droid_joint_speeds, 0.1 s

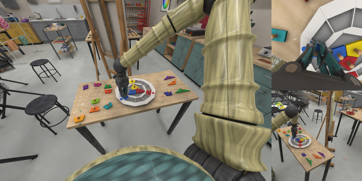R joints 138 25 33 119 -56 -49 42, 631 -122 849, -1 1 -100, 28 -96 -1, 13. Torso joints 495. Base. Head -21 43. Camera 127 -30 1348, 68 -26 -68, -36 -93 0

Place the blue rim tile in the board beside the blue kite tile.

[0.00, 0.00, 0.00, 0.00, 0.00, 0.00, 0.00, 0.78, 0.000, 0.000, 0.000, 0.00, 0.00, 0.00]
